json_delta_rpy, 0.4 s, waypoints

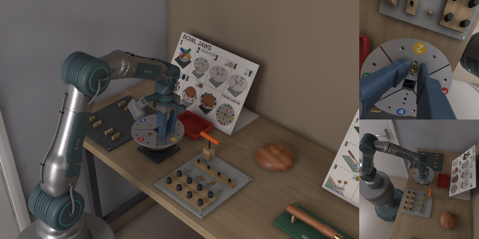R 447 -282 103, -6 5 -100, -74 67 8, 20. Base. Camera -977 -443 1202, 81 6 -59, 6 -100 -1

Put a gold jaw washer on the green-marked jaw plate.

{"arm": {"position": {"x": -5.2, "y": -6.6, "z": 15.3}, "rotation": {"roll": 0.1, "pitch": -0.6, "yaw": -9.3}, "grip": 0.61}, "base": {"forward": 0.2, "left": 0.0, "turn_left": 0.0}}
